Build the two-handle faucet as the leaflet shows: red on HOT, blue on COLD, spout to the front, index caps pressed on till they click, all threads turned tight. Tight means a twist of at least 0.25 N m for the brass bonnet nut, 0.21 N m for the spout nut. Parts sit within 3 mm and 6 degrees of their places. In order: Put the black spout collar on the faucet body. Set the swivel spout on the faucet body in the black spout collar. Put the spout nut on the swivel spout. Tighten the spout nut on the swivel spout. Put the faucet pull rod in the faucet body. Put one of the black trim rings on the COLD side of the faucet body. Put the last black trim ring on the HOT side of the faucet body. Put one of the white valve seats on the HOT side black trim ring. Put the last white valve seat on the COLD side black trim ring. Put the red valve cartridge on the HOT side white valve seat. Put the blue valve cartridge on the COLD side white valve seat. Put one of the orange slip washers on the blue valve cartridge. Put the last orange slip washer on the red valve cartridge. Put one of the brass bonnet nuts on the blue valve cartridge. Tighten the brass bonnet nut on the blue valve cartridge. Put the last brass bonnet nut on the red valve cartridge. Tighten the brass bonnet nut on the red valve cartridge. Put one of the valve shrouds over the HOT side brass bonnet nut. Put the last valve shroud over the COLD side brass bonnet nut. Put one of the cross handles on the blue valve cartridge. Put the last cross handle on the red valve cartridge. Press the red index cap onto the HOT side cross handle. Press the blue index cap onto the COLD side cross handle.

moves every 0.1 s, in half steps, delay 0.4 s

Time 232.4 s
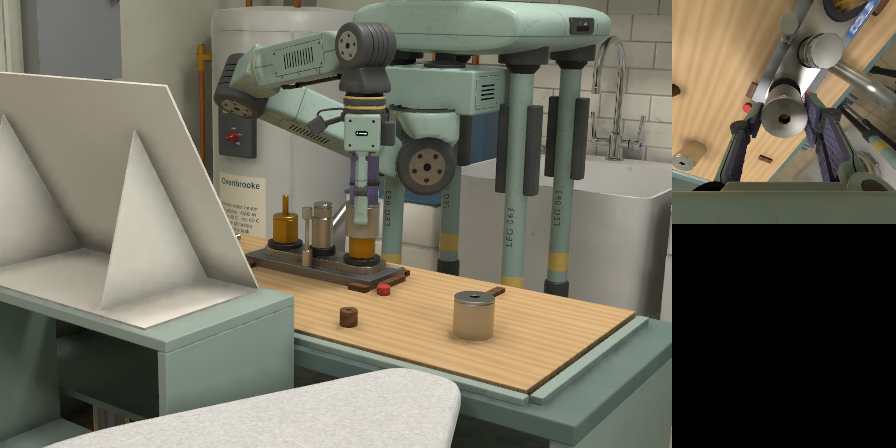C514 R511580598500600499512500599050e461539671

R500510500
R500510500
R498510501
R498512501
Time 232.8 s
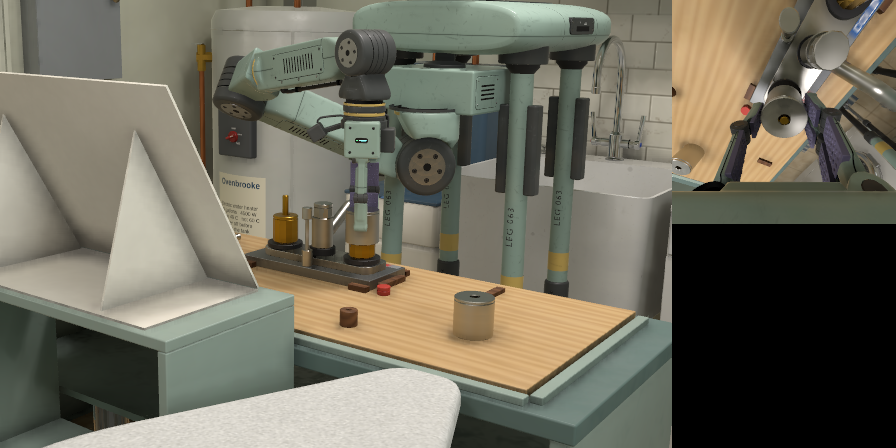C514 R511582598500600500512500599050e461540671

R500512500
R500510500e496512495
R501510502e497510497
R500508500
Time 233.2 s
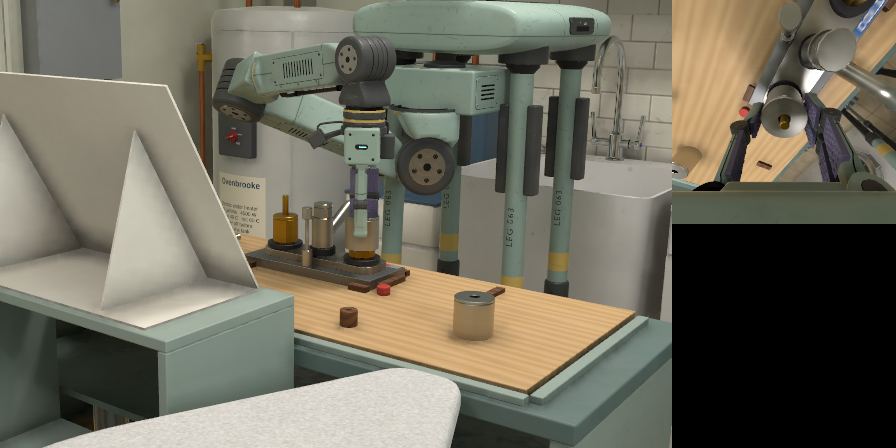C514 R511585599500600499512501599050e460541672

R500506500
hold
hold
R500502500500500500510
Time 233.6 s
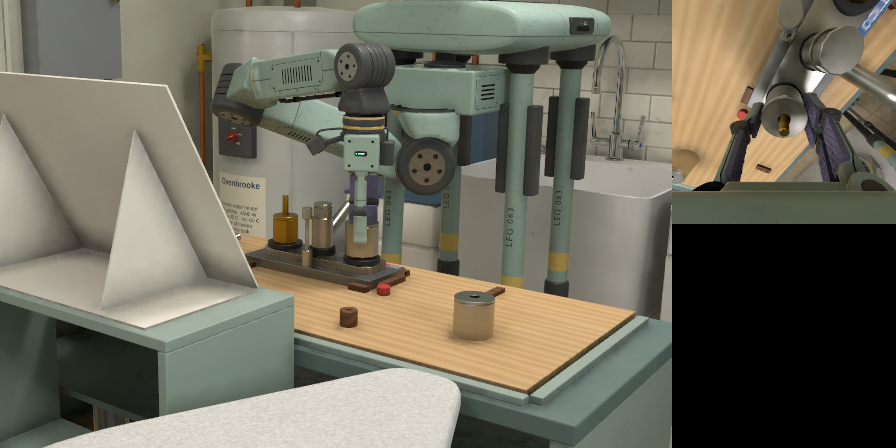C514 R511587599500600500512500599050e460543671

hold
hold
hold
hold
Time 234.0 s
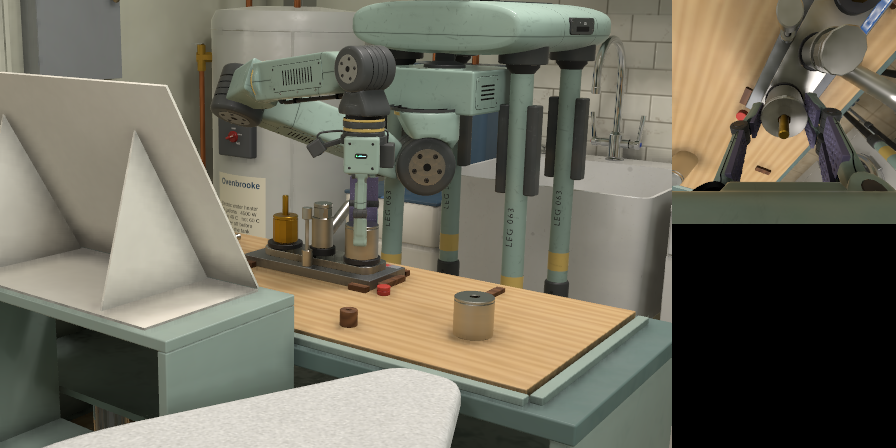C514 R511587599500600500512500599051e460543671

hold
R500476500
R500452500
R500438500
R502434496500500500507
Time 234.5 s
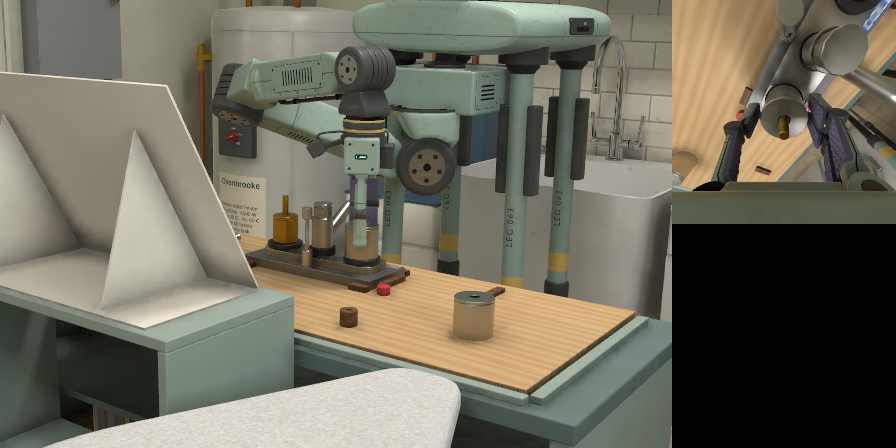C514 R511588599500600500512500599060e460543671

R509436482
R520448464e523472456
R532472441e527478432
R541494420501500502500e535482416
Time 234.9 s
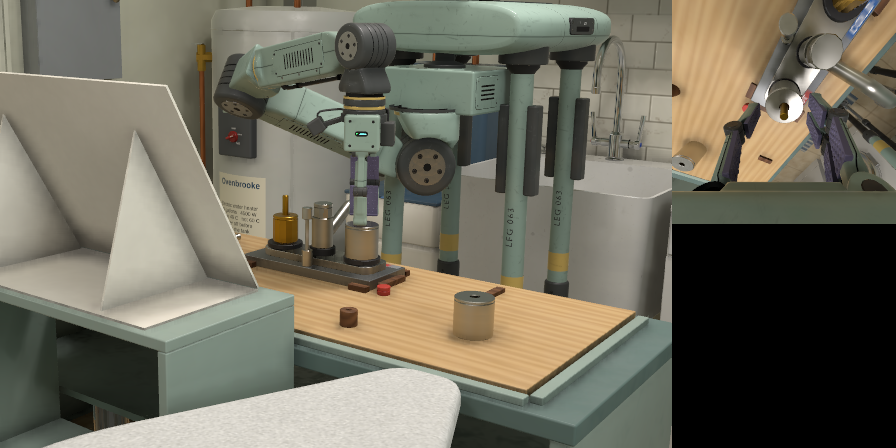C514 R511577599500600499512501599060e461539671

R545508412
R545516412
R545524412
R545530415
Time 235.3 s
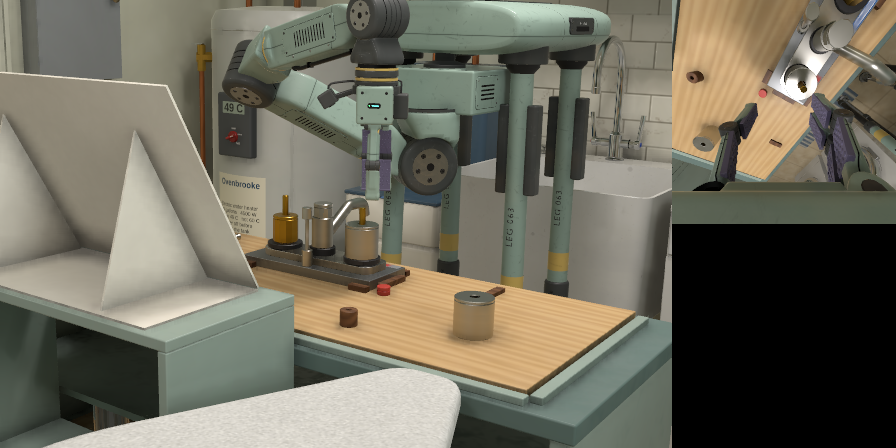C514 R516568589500600500512500599067e466533663

R545530415499498498500
R543530414e545522422
R543532414e551524426
R543532414e557522428
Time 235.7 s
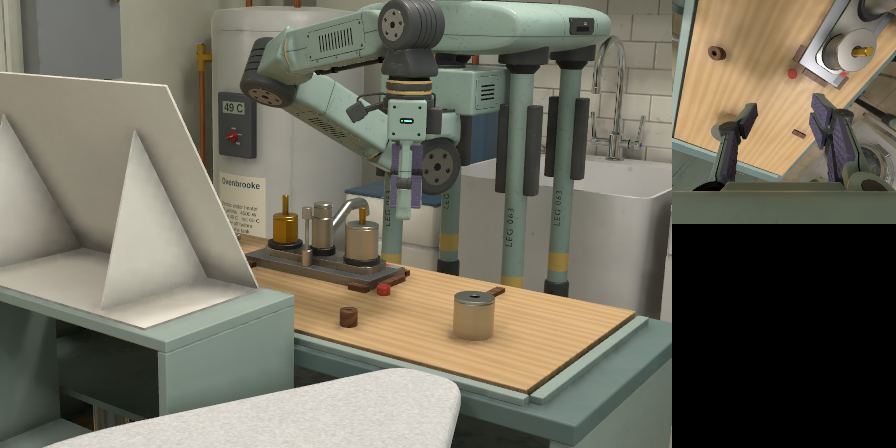C514 R526572570500600501512499599067e475531644

R543530416e560522434
R541530420e561524438
R532528438497498503500
R522524457
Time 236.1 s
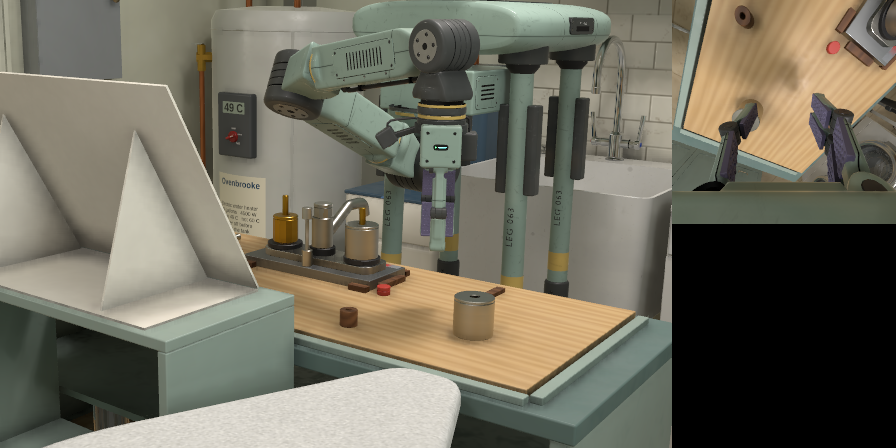C514 R537579549500600502512498599067e489536623

R511514476497500500500
hold
R499502498
hold
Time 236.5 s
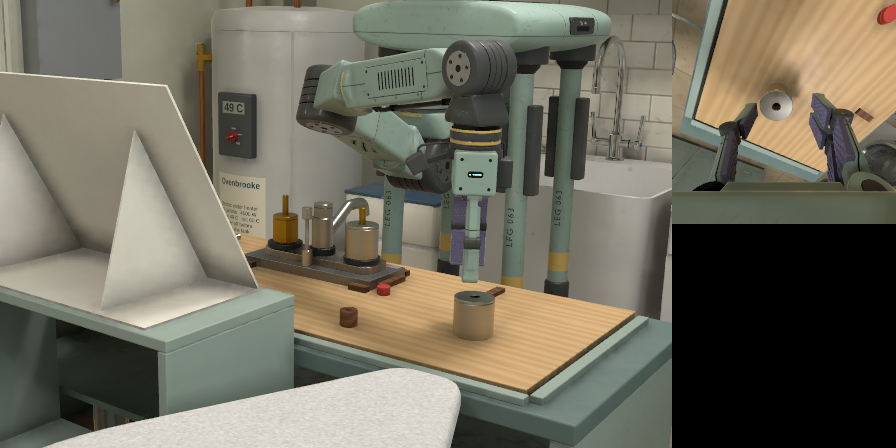C514 R543584537500600501511499599067e499539614

hold
hold
hold
R503516500
R503530500
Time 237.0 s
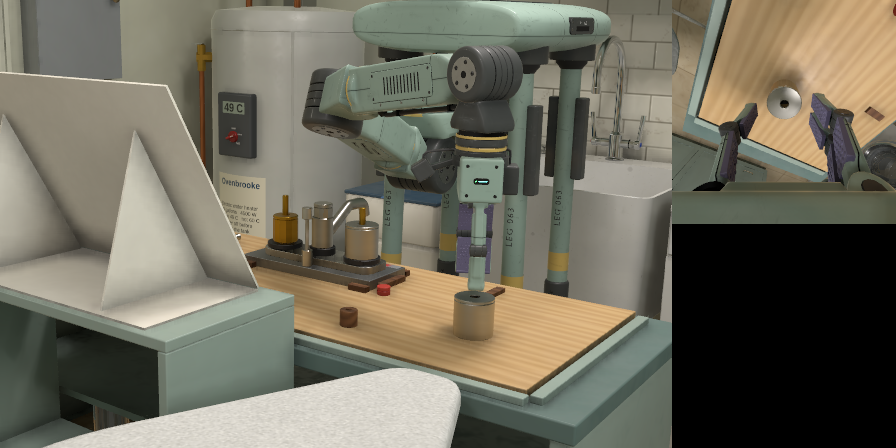C514 R544585535500600500511500599067e501540612

R500540500
R500540500
R502536499
R502528499
R501516502
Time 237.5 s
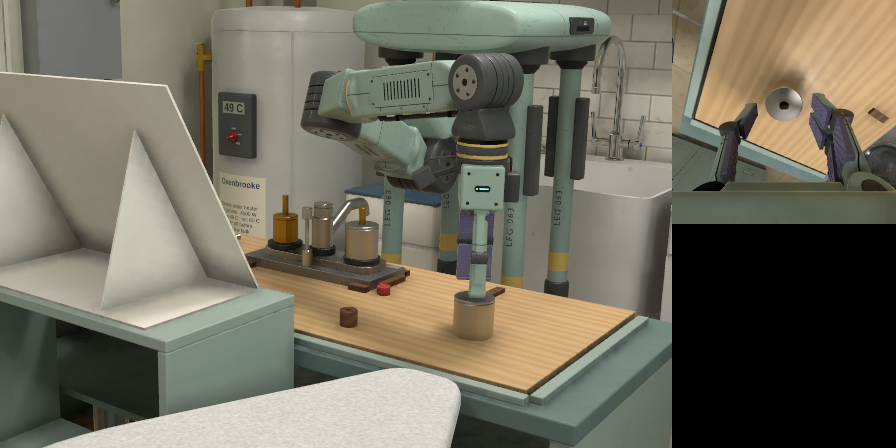C514 R545588535500600500511500599067e500542612

hold
hold
R500500500500500500473
hold
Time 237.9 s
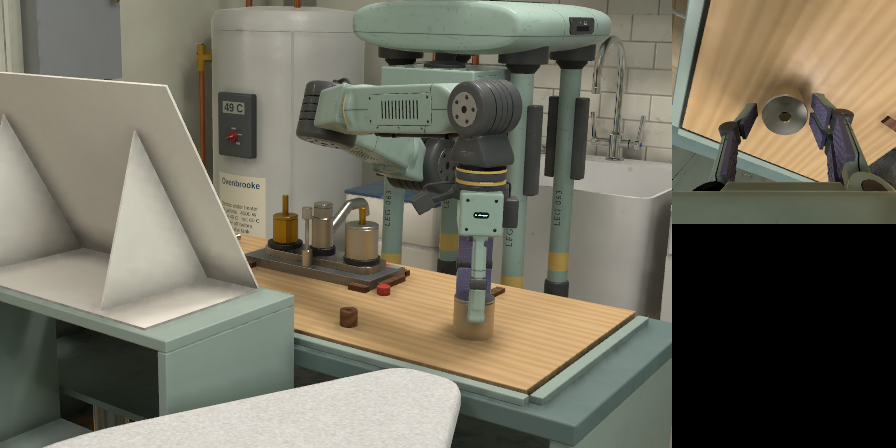C514 R545596535500600500511500599067e498545612

hold
hold
hold
hold
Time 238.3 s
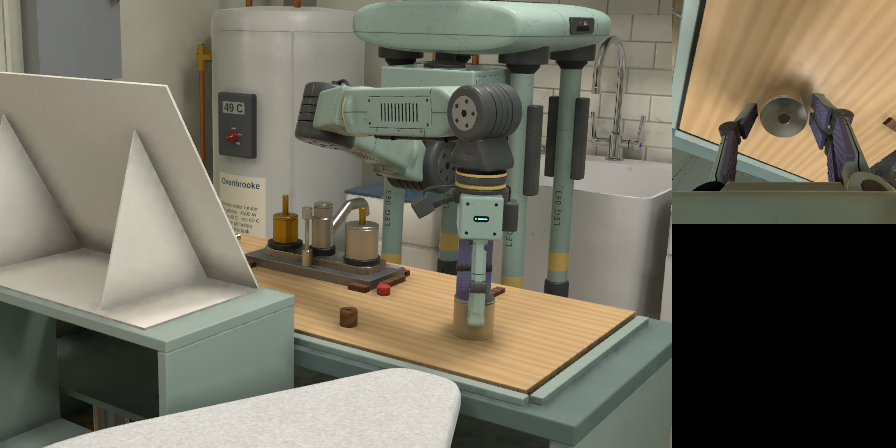C514 R545596535500600500511500599066e498545612

hold
hold
R497474505
R489450514
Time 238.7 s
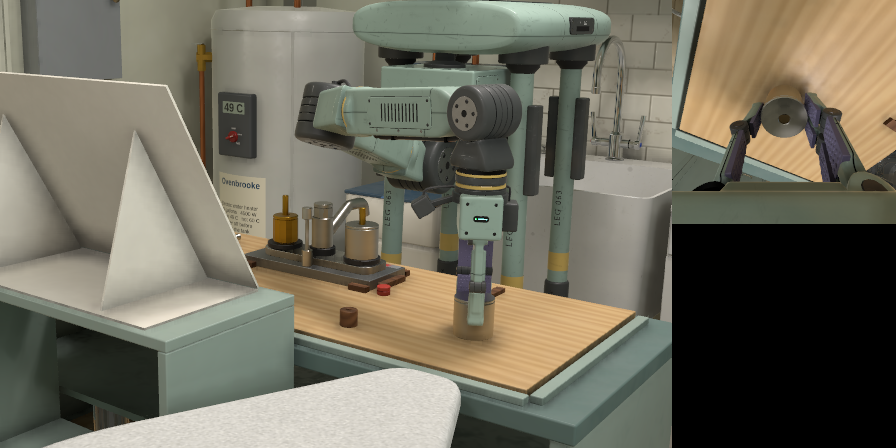C514 R545596535500600500511500599051e498545612

R472438535
R458442557
R447446571
R442450578
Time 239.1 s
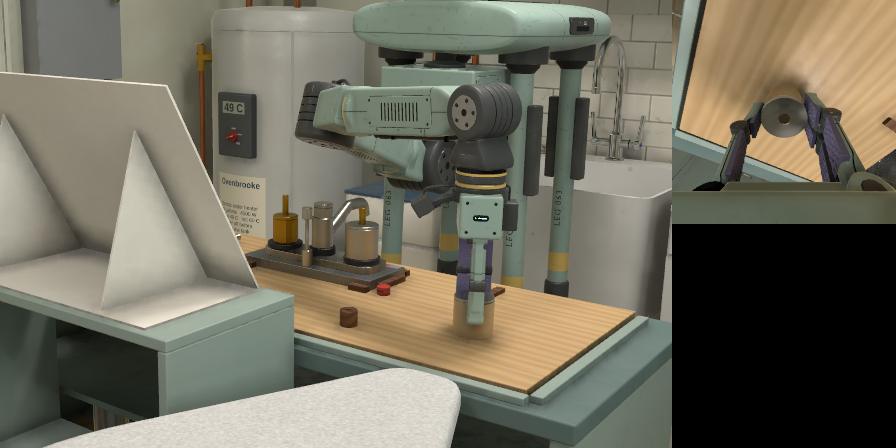C514 R544593536500600500511500599050e498543613

R440452582
R441452583e447480574
R440454582e452484575
R440454579503502500500e458484578
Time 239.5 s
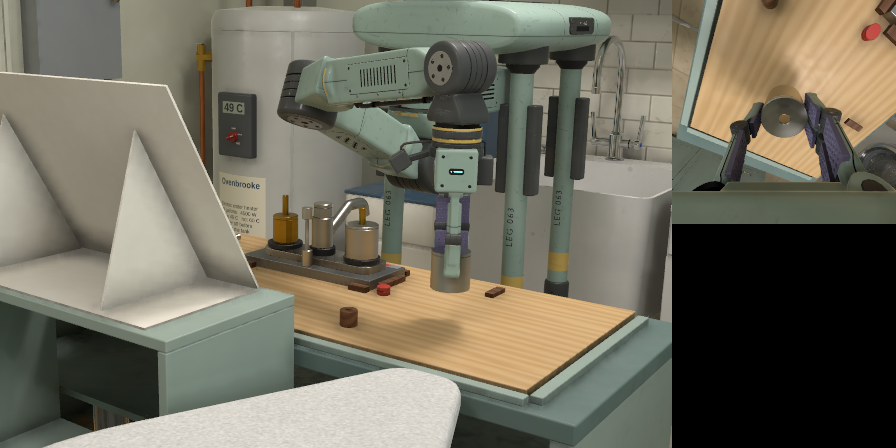C514 R537582546500600500511501599050e490537622

R442454581e462486580
R442458581
R438470586
R435480588
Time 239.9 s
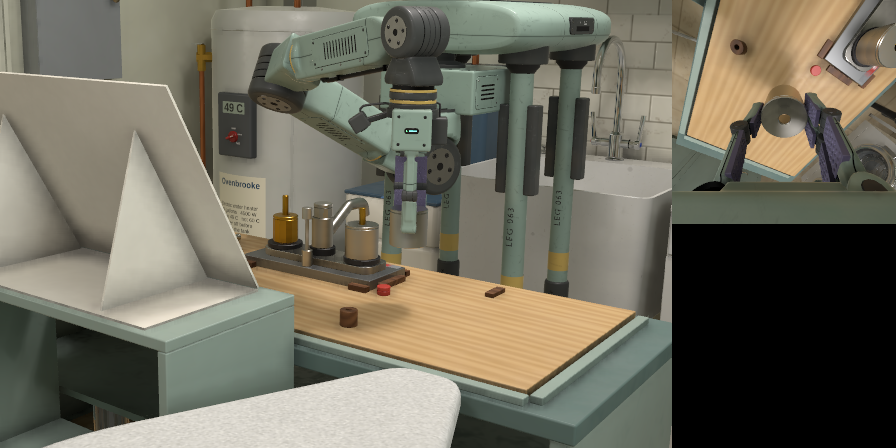C514 R524572563500600499511501599050e478532639

R434490590
R435496588e466524589
R435500588e471530588
R435500588e478530590
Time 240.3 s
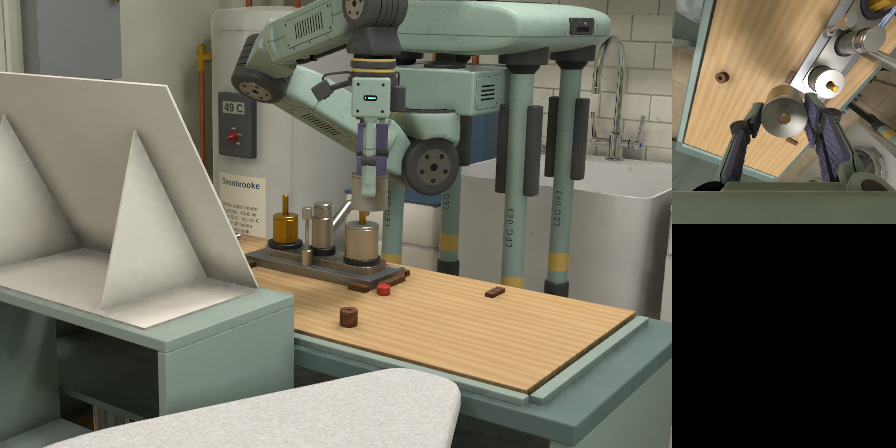C514 R509563583500600500512500599050e468530662

R435498588e487524595
R438502586500502500500e503506606
R447520574e505510596
R460540555e508512576
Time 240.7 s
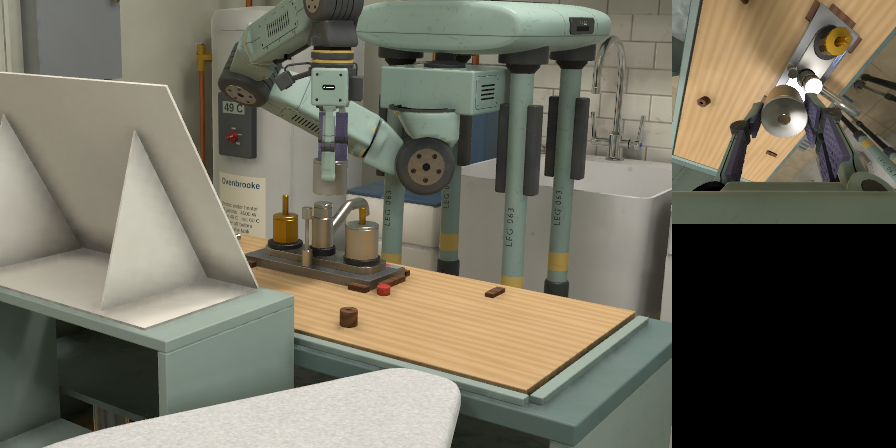C514 R497563600500600500512500599050e463534677

R475552530503500500500e510504554
R490550510e505504529
R498528501e500504510
R500510500
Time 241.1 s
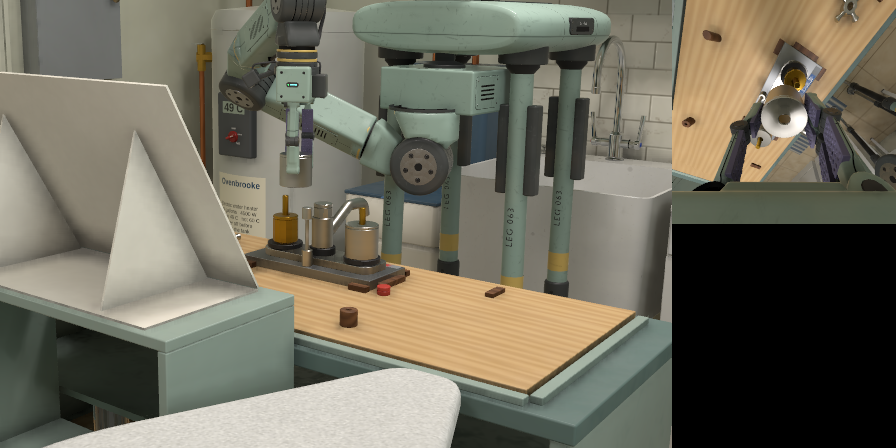C514 R484564618500600499513501599050e462538698

hold
hold
R500500500
hold
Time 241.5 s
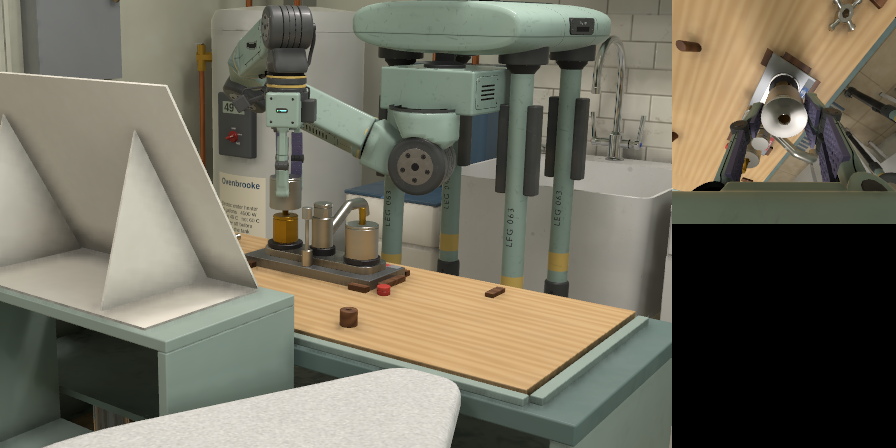C514 R481574622500600501513500599050e463539706

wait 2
R500500500
R500502500
R500506500
R500510500
R500510500
R500510500
R500510500
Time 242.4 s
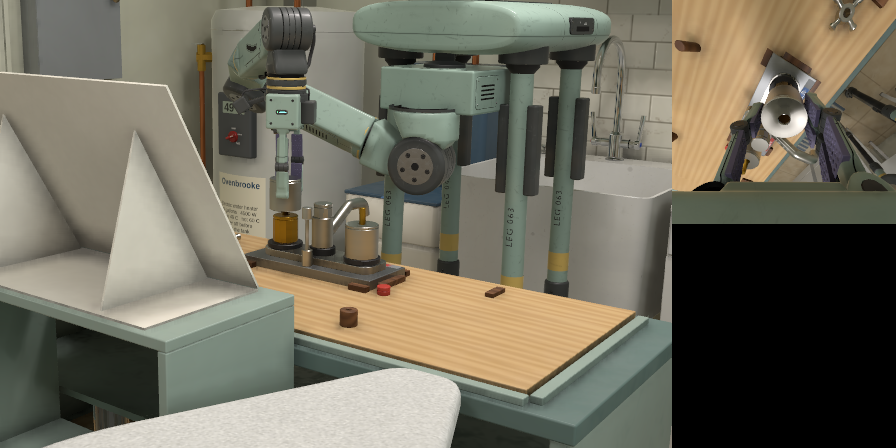C514 R481574622500600500513500599050e463540706

R500512500
R500512500
R500510500
R500510500
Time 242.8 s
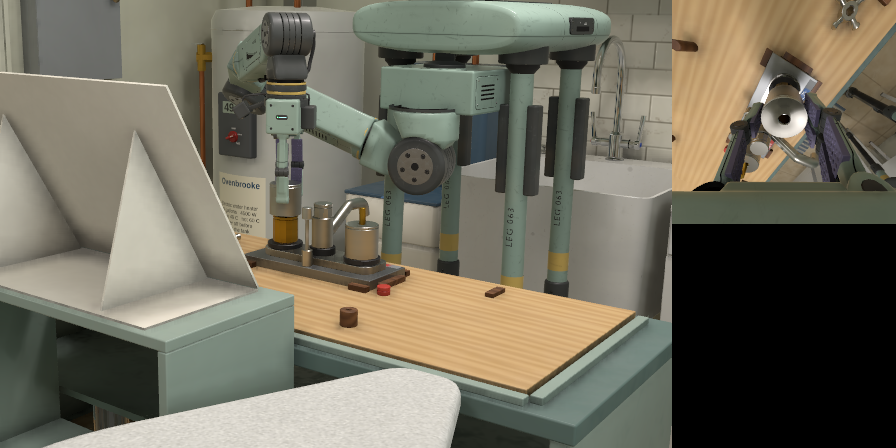C514 R481576622500600500513500599050e462540706

R500510500
R500510500
R500510500
R500512500
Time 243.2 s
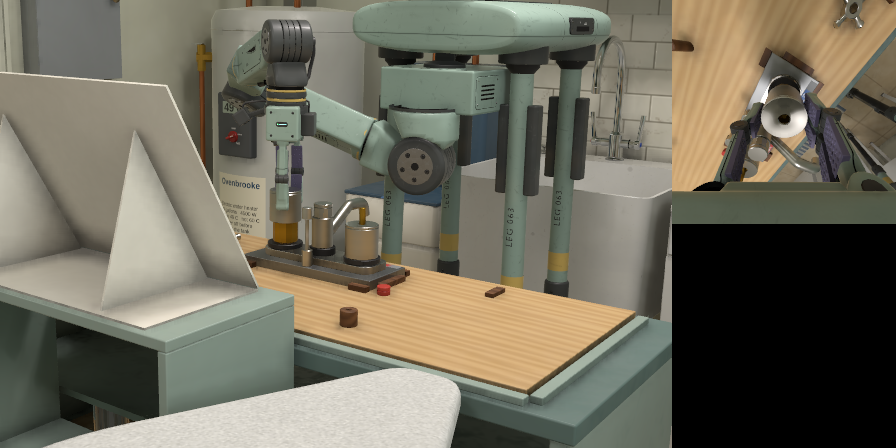C514 R481579622500600500513500599050e462541706

R500512500
R500510500
R500510500
R500510500
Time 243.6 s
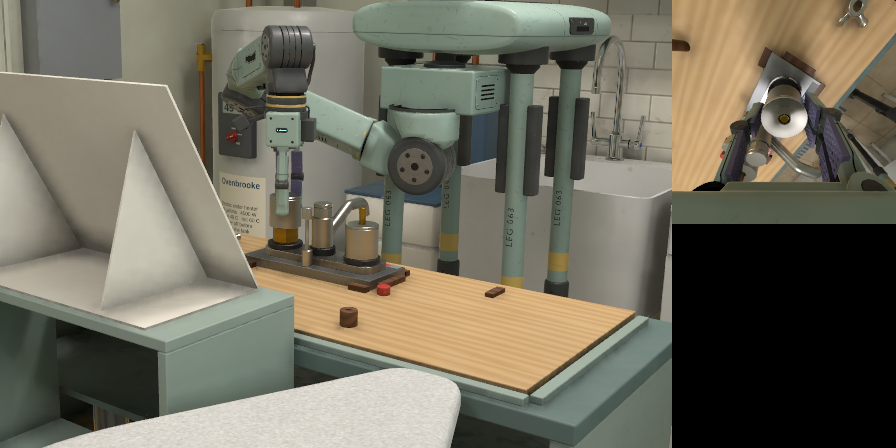C514 R481581622500600500513500599050e462542707

R500510500
R500510500
R500512500
R500510500
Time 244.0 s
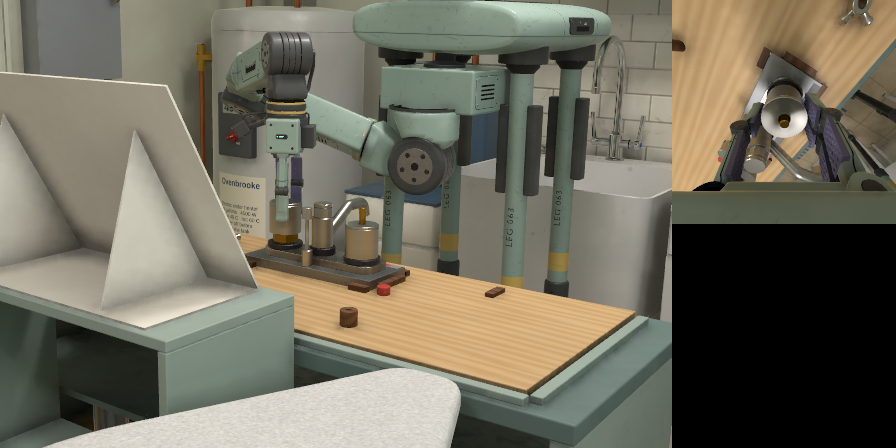C514 R481584622500600500513500599050e461544707

R500508500
R500504500
R500502500
hold
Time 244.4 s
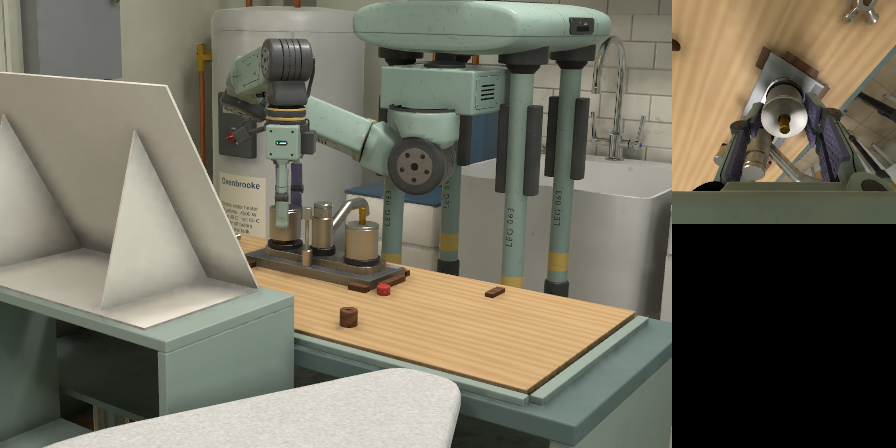C514 R481587622500600500513500599050e461545707

hold
R500502500500500500510
hold
hold
hold
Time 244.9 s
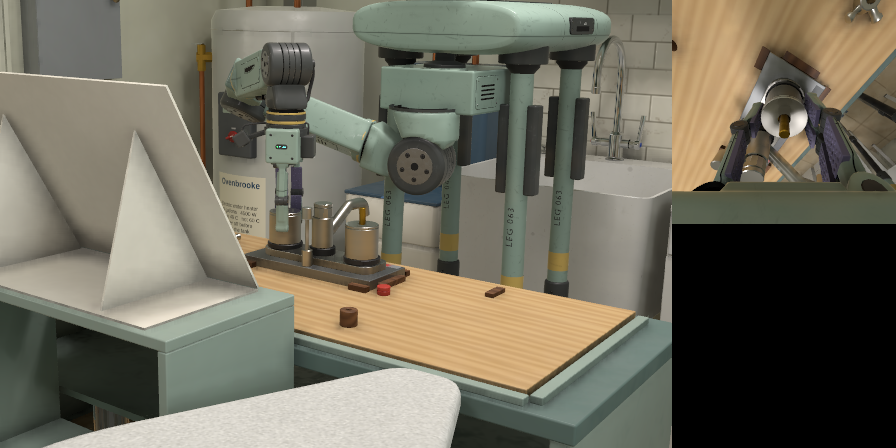C514 R481587622500600500513500599050e461545708

hold
hold
R500474500
R500446500
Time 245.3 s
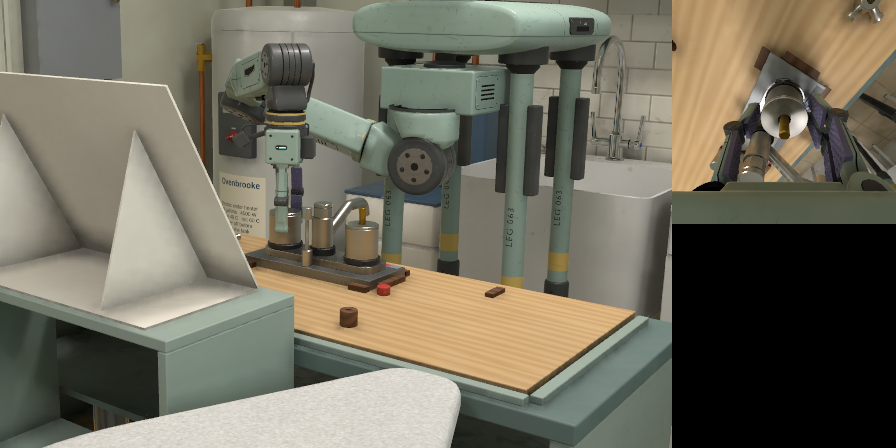C514 R481588622500600500513500599060e461545708

R500430500
R497428505500496500507e508476494
R481438521500470500500e504496505
R463456537500444500500e512496531
R450480553502428499500e522492556
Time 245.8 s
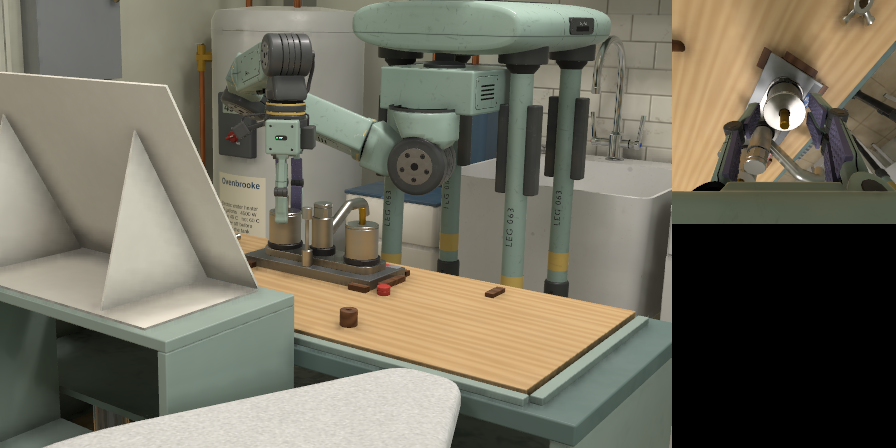C514 R481580622500600500513500599060e462541707

R445502560500424500500e526498567
R447524558500424500500e523510566
R449540554501422502500e522516562
R455554549501420502500e522518556
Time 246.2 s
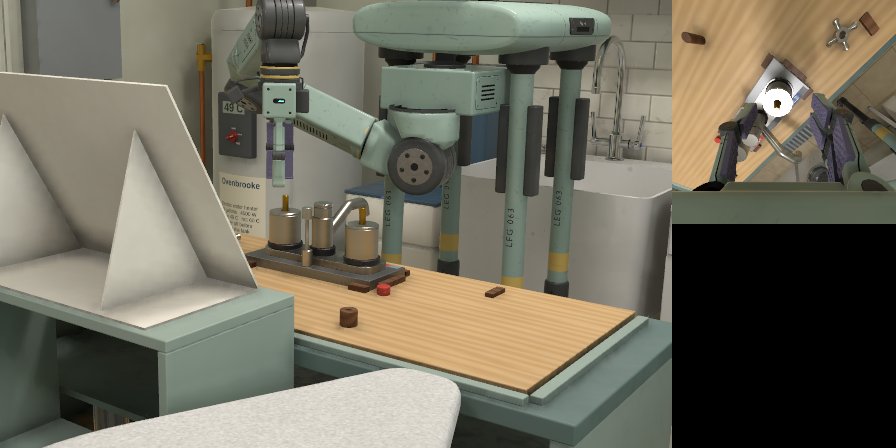C514 R476568627500600500485500599067e465539713

R460562543501422502500e517526550
R463566540500424500500e518526545
R465564539500426500500e515530541
R470556532500440500500e512528534
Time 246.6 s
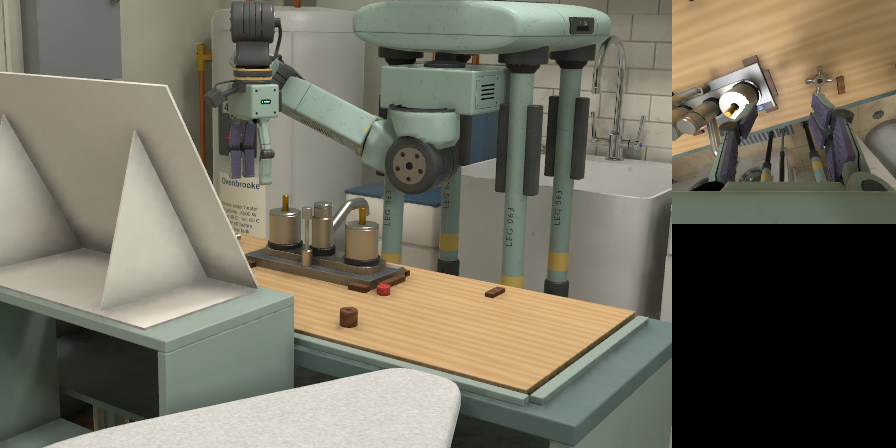C514 R466573638500600500439500579067e469541724

R476546524498458501500e514514527
R487526513500478503500e511500514
R497508505501494502500e505494503
hold
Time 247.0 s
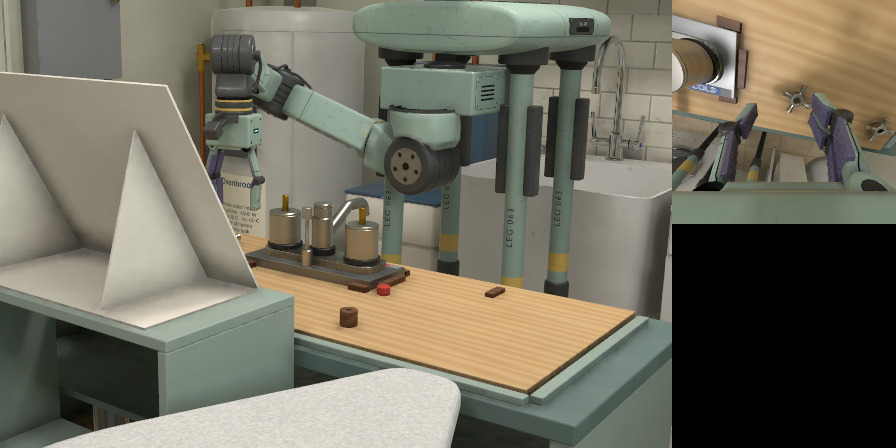C514 R458587647500600500406500534068e472547734

hold
hold
hold
hold
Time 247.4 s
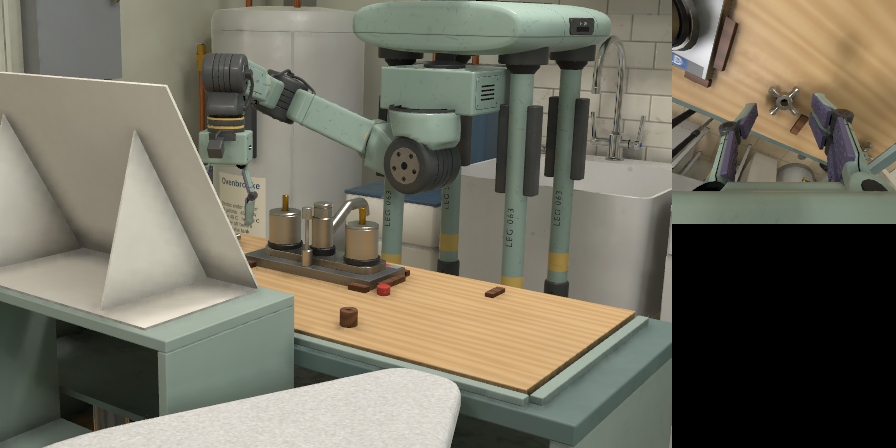C514 R454593651500600500401500515068e475549737

R494516499
R490534500
R493538501499502498500
R497532500
R500518500
R500508500
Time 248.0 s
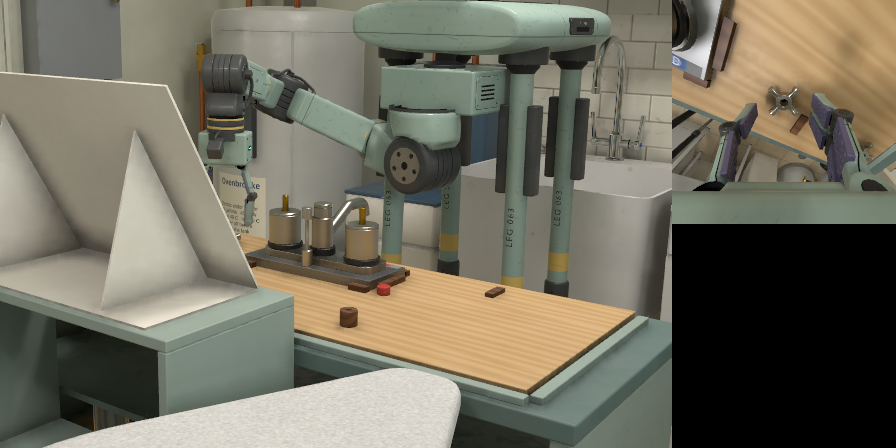C514 R454595651500600500401500515067e474550737

hold
hold
R500500500500500500461
hold
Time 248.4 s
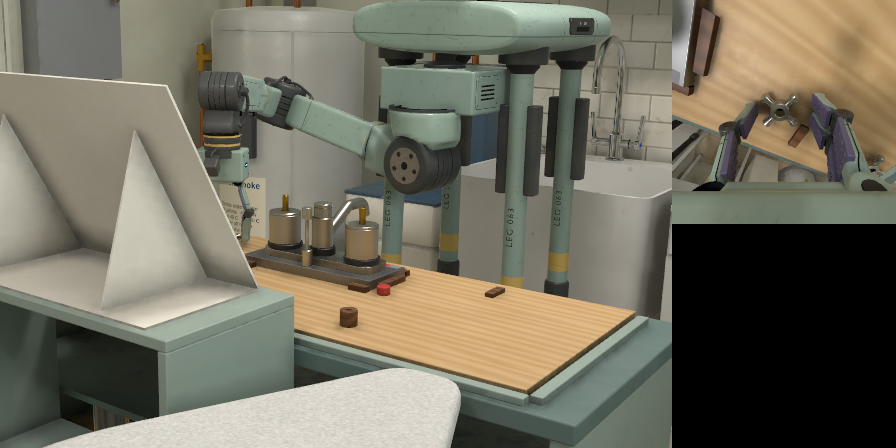C514 R453601651500600500401500516068e474553738

hold
hold
hold
hold
hold
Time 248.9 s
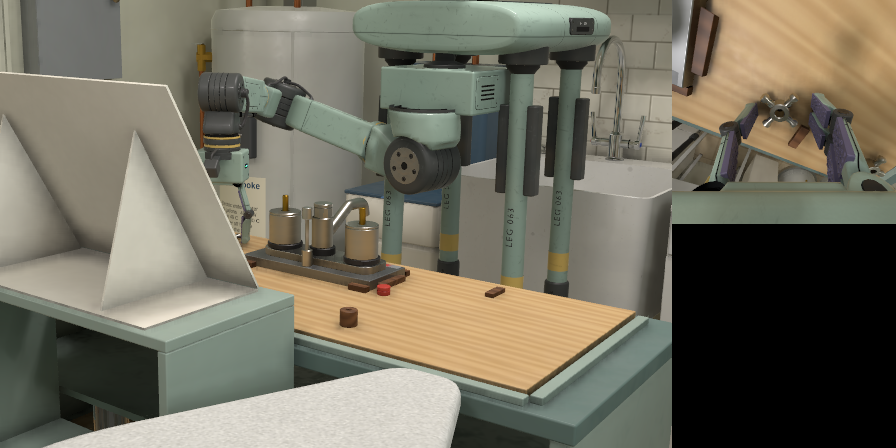C514 R453601651500600500401500516061e474553738

hold
hold
hold
R502478499500498500500
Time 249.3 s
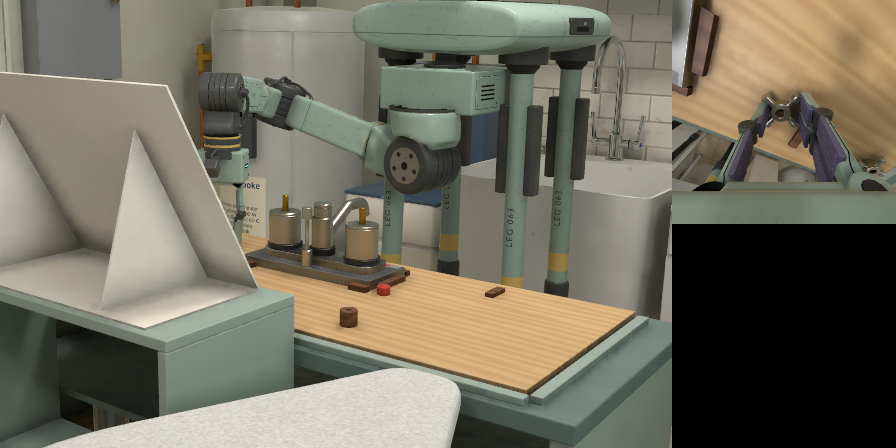C514 R453601651500600500401500516037e474553738

R505454496500496500500
R511438488500494500500
R519434479500490500500
R530428468500486500500
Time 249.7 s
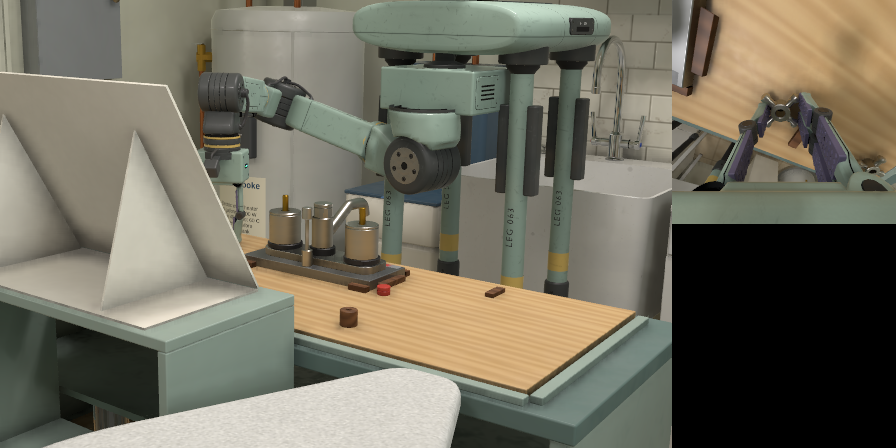C514 R453601651500600500401500516037e474552738

R537430460500486500500
R542428453500486500500
R544432452502486499500
R548442448502484499500
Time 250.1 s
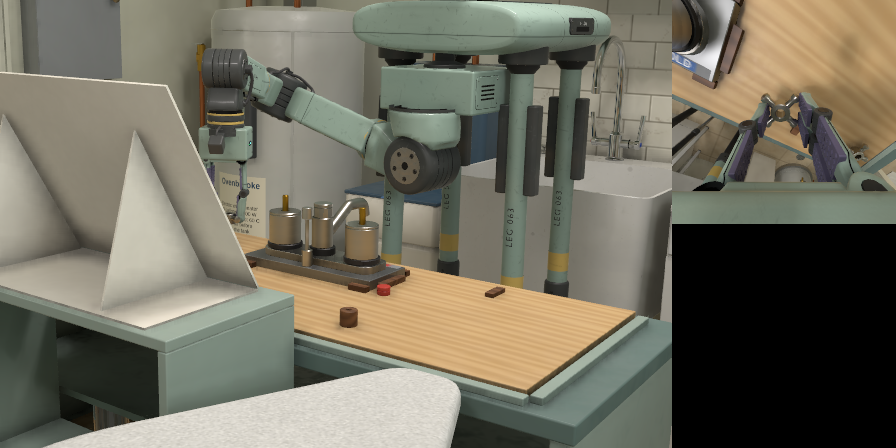C514 R456587647500600499400500510037e473545733

R553454442500484500500e478480438
R558474435500486500500e473492432
R559494437499486498500e473500432
R544512452499490498500e481504451
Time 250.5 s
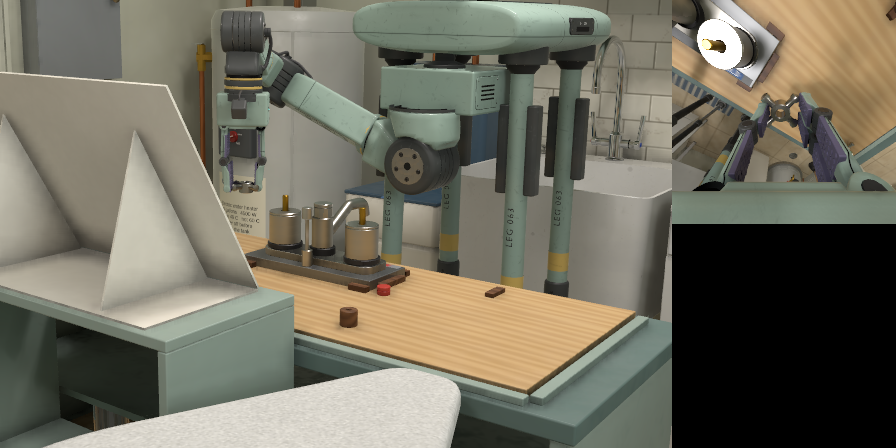C514 R465572637500600500400500499037e471535722

R529520469499494498500
R513516487
R503504497
R500500500498500501500
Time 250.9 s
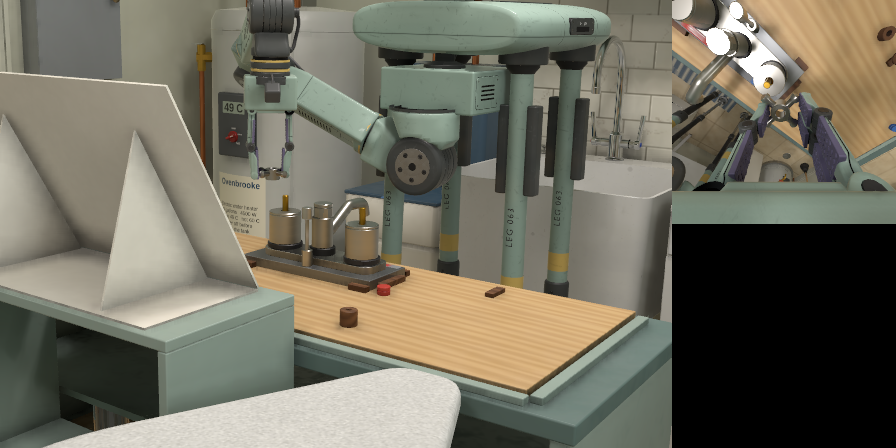C514 R478568624500600500401500488037e466534709

hold
hold
hold
hold
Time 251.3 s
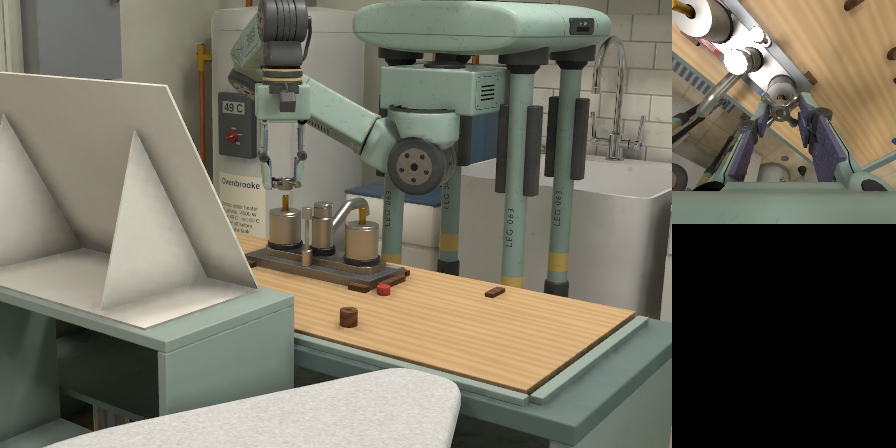C514 R480571622501600500401501487037e465535707

R500500500
R500502500
R501506502
R501510502
R500510500
R500510500
R500512500
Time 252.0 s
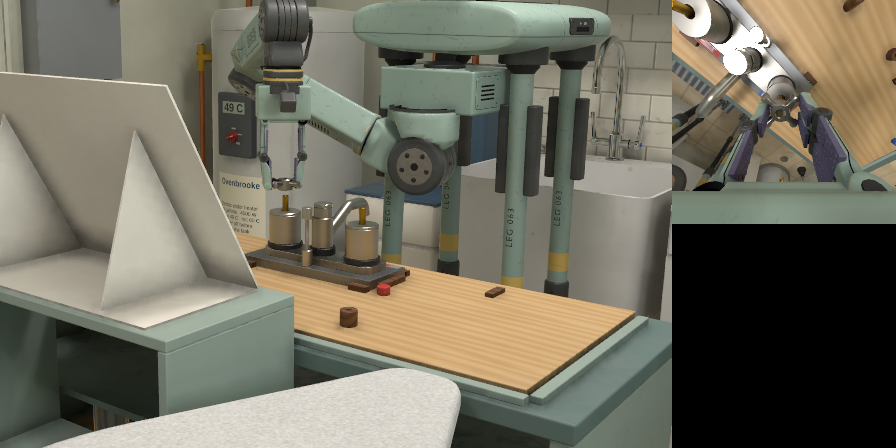C514 R480571622500600500401500486037e465535707

R500512500
R500510500
R500510500
R500512500
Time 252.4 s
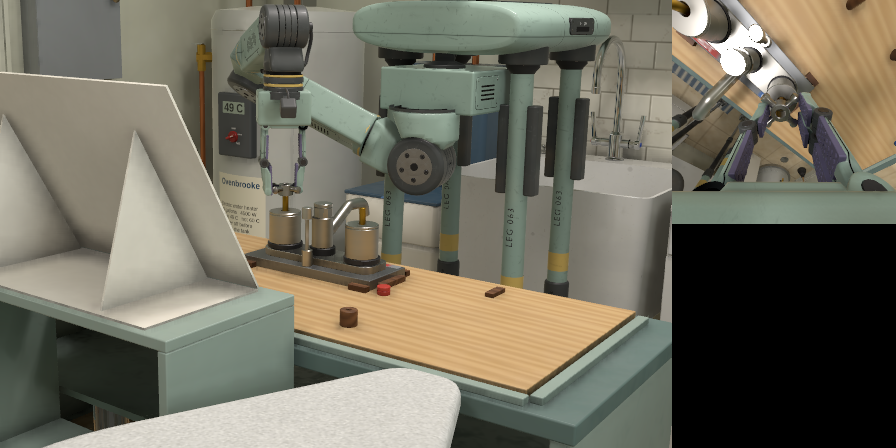C514 R480574622500600500401500486037e465536708

R500512500
R500510500
R500510500
R500510500
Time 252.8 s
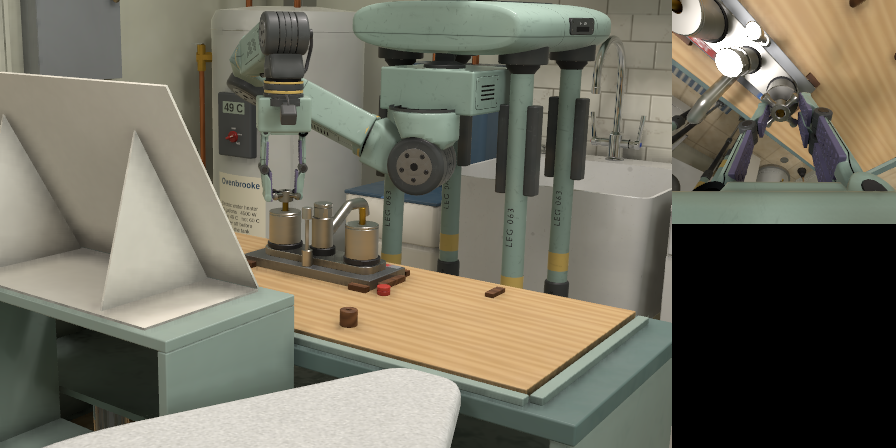C514 R480576622500600500401500486037e464537708

R500510500
R500508500
hold
hold
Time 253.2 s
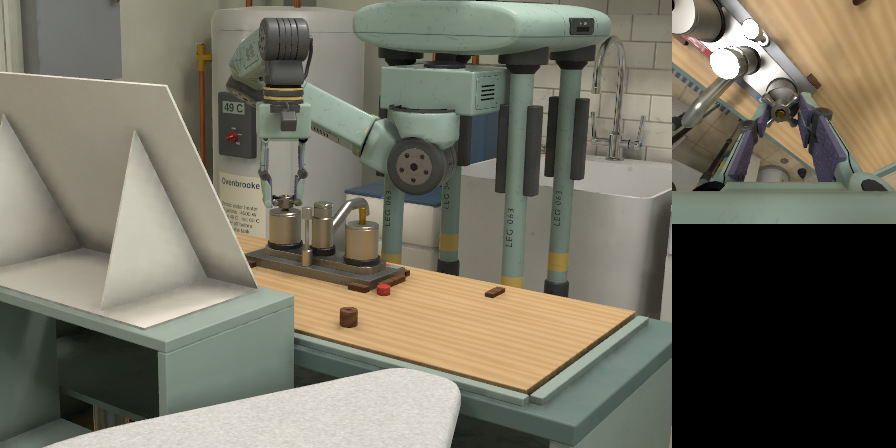C514 R480578622500600500401500486037e464538708

R500500500500500500513
hold
hold
hold
hold
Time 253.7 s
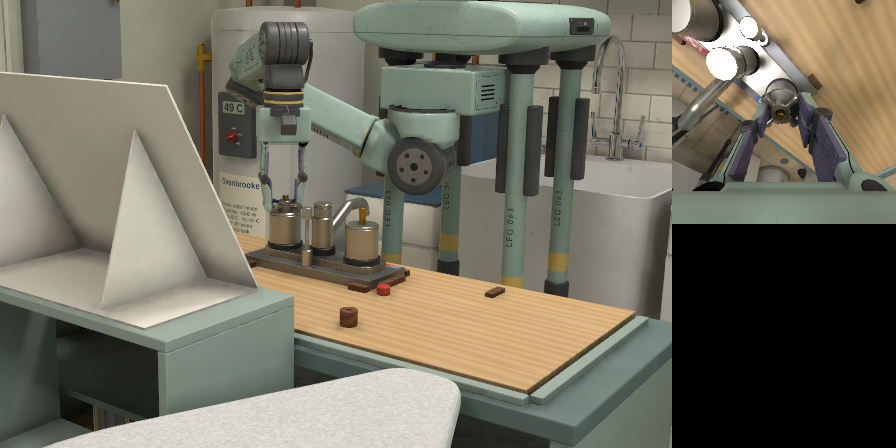C514 R480580622500600500401500486037e464539708

hold
hold
hold
R498476501
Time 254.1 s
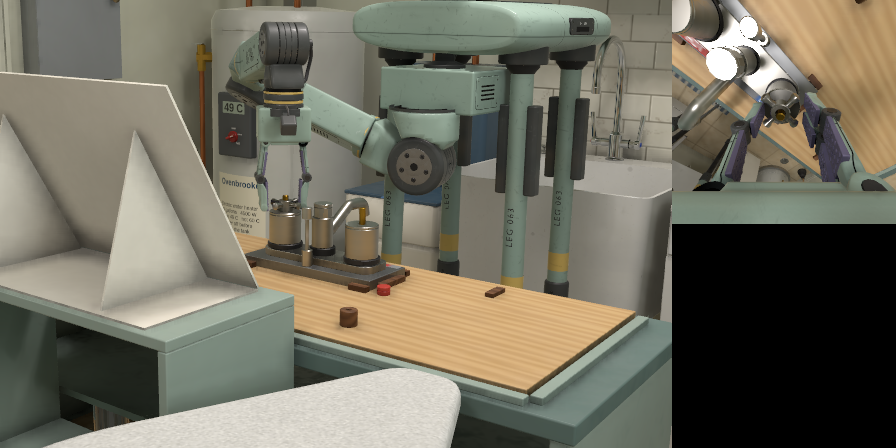C514 R480580622500600500401500486050e464539708

R495452504500500500518
R485444517
R470454532
R449474554
R436496567
R430514572e520522569
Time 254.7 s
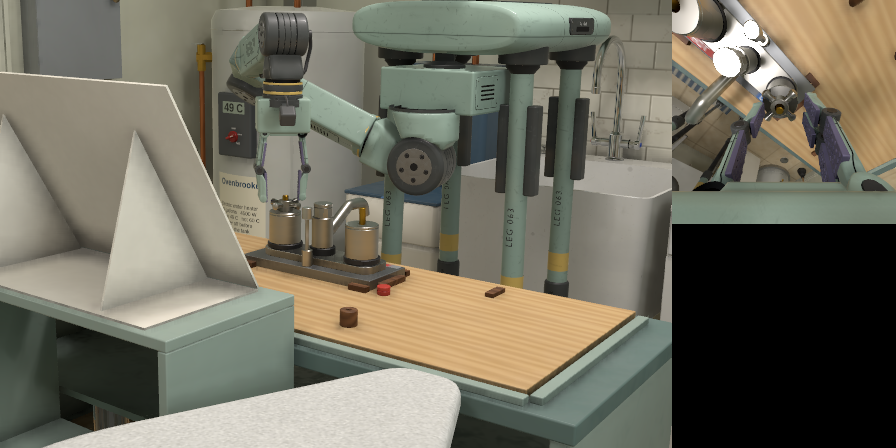C514 R480574622500600500401500486051e465537708

R430524572e531508570
R433530572e530514566
R431534571e536506561
R434534568e533508553
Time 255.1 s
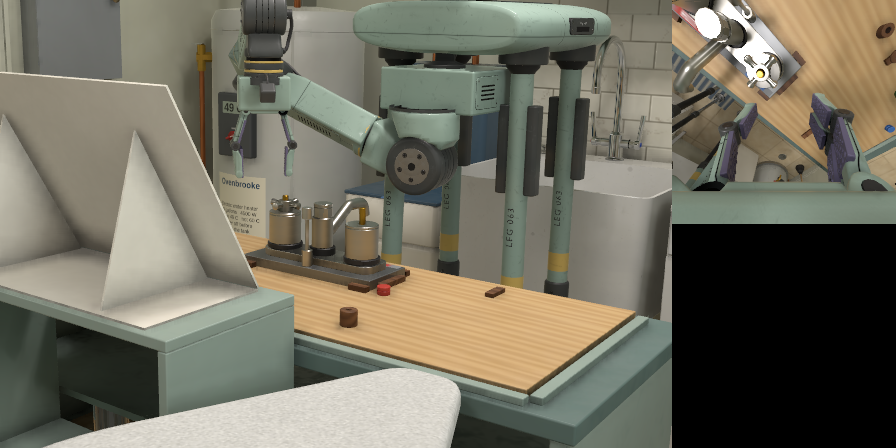C514 R468569634500600499401500486068e468540721

R434534571e526516545
R434534568e531504542
R433536570e529504536
R433534570
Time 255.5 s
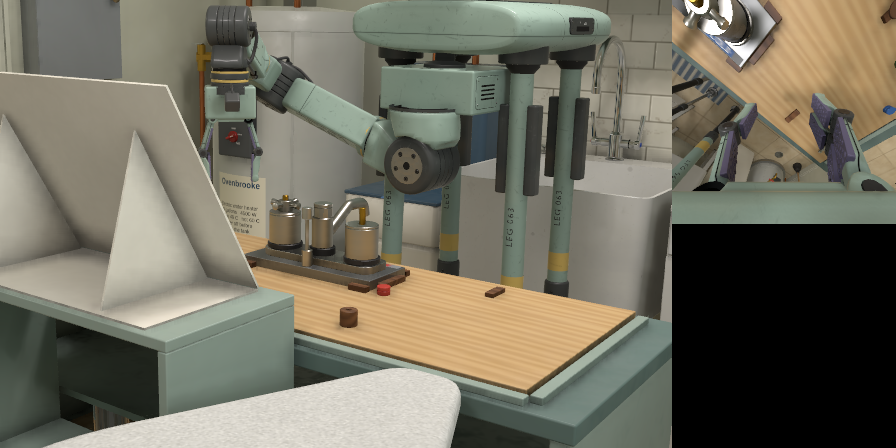C514 R453576650500600500401500486068e475542735

R433536570
R433536570
R438536566e515500516
R450532553e516486510
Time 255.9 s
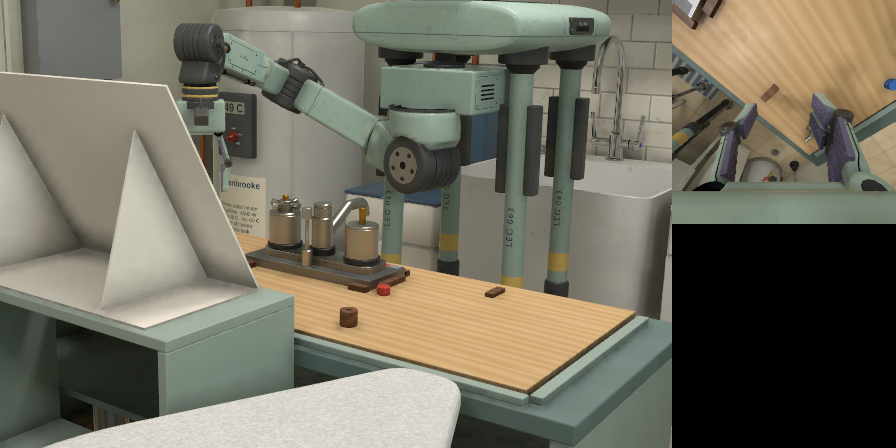C514 R439583665500600499401500486068e480546743

R463524537
R481514518
hold
hold
